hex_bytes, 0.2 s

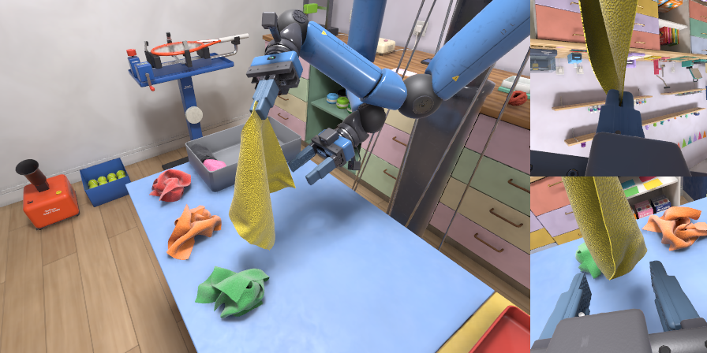R 77 420 555, -79 36 -50, -49 11 86, 62. L -18 232 497, -32 44 -84, 86 -23 -45, 2. Base. Camera 607, -2 62 79, 100 3 0

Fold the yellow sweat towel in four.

7FD7E582979282771E565800800800800800800FF1800800800
